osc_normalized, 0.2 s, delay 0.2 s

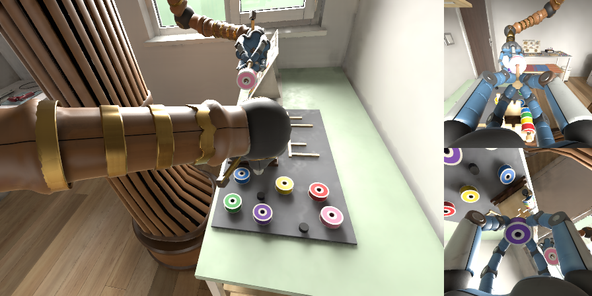R 455 -260 239, -5 73 -68, -17 67 73, 52, tips 0 -35 178, 35 0 178, -1 36 178, -36 -1 178. L 440 35 336, -5 -100 0, -71 4 71, 16, tips 0 17 179, 19 0 179, 0 -18 179, -18 0 179. Base. Camera 470 -690 602, -17 73 -66, 99 13 -11

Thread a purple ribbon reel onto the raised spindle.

[-0.040, 0.116, 0.157, 0.270, 0.050, -0.061, 0.62, 0.000, 0.000, 0.000, 0.000, 0.000, 0.000, 0.000, 0.000, 0.000, 0.000, 0.000, 0.000, 0.000, 0.000, 0.000, 0.000, 0.000, 0.000, 0.99, 0.000, 0.000, 0.000, 0.000, 0.000, 0.000, 0.000, 0.000, 0.000, 0.000, 0.000, 0.000, 0.000, 0.000, 0.000]
